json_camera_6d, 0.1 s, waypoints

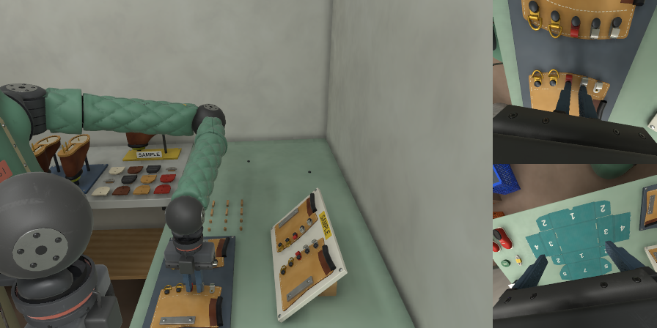R -167 238 412, 4 90 43, 1 -43 90, 110. L -129 301 949, 4 90 44, 99 1 -10, 16. Base. Camera 707, -4 -90 -43
{"right": {"position": [-0.167, 0.238, 0.412], "rotation": [-0.999, 0.033, 0.028, 0.011, -0.431, 0.902], "gripper": 0.110}, "left": {"position": [-0.129, 0.301, 0.949], "rotation": [0.098, -0.438, 0.894, 0.994, 0.009, -0.105], "gripper": 0.016}, "base": [0.000, 0.000, 0.000]}

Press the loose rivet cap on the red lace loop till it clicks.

{"right": {"position": [-0.166, 0.238, 0.412], "rotation": [-0.999, 0.034, 0.028, 0.011, -0.430, 0.903], "gripper": 0.110}, "left": {"position": [-0.129, 0.286, 0.947], "rotation": [0.087, -0.433, 0.897, 0.995, -0.008, -0.101], "gripper": 0.015}, "base": [0.000, 0.000, 0.000]}
